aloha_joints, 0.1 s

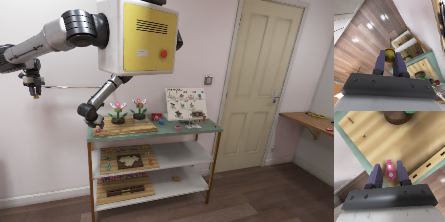R joints 56 -12 -127 75 48 -98 -16, 342 39 782, 39 -55 -74, -81 -58 0, 36. L joints 63 35 -72 65 69 -82 44, 628 297 945, 0 0 -100, 28 -96 0, 22. Torso joints 775. Base. Camera -726 519 1280, 67 -67 -32, -68 -72 8
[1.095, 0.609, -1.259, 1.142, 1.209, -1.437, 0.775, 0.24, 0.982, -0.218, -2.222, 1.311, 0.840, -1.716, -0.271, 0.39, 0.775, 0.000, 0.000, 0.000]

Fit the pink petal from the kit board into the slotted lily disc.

[1.095, 0.608, -1.259, 1.140, 1.208, -1.436, 0.774, 0.00, 0.935, -0.205, -2.195, 1.266, 0.780, -1.712, -0.308, 0.39, 0.776, 0.000, 0.000, 0.000]
